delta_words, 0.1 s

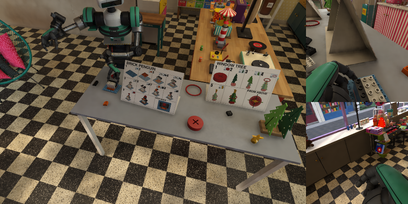R -680 594 990, 27 70 -66, -92 0 -38, 29, tips 15 16 124, 15 77 125, 7 43 74, -10 40 66, -21 39 60. L -316 883 988, -22 77 -60, -94 1 35, 44, tips 18 -7 125, 16 -87 126, 6 -44 65, -9 -40 58, -21 -38 54. Base. Camera 929, 1 75 66, 100 -1 0

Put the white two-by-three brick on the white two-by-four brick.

R right 0 open 1t500500500m500500500r500500500l500500500 L up 6 open 11t498507500i500493500m500500506r499499505l500499504 B500500500
